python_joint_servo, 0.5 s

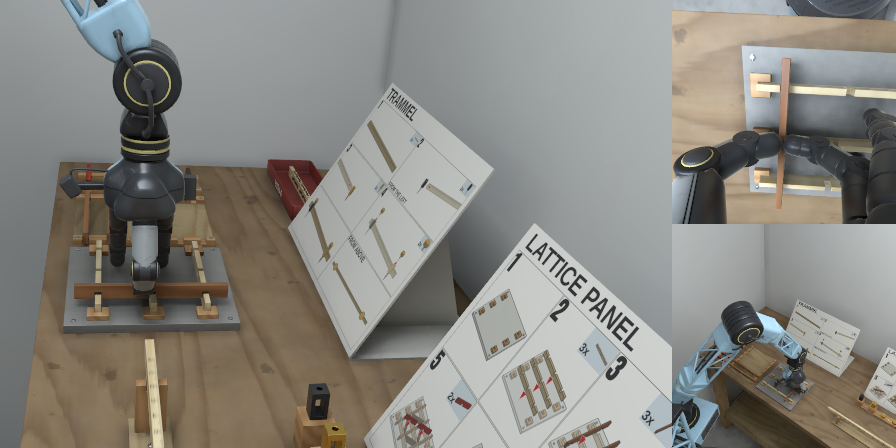R joints 62 32 25 119 -27 33 -92, 474 -385 32, 0 -3 -100, 29 96 -3, 0, tips 0 -14 158, 30 98 175, 0 9 160, -30 95 176. Torso joints 490. Camera 115 -1386 569, 51 78 -38, 86 -50 11
arm.servo_j([1.090, 0.557, 0.429, 2.079, -0.463, 0.579, -1.602])
arm.gripper.move(0.000)
arm.move_thumb(0.000, -0.014, 0.158)
arm.move_index(0.030, 0.098, 0.175)
arm.move_middle(0.000, 0.009, 0.160)
arm.move_ring(-0.030, 0.095, 0.176)
torso.move(0.490)

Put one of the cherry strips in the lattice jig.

arm.servo_j([1.080, 0.572, 0.417, 2.081, -0.475, 0.561, -1.592])
arm.move_thumb(0.000, -0.006, 0.153)
arm.move_index(0.030, 0.098, 0.176)
arm.move_middle(0.000, -0.003, 0.152)
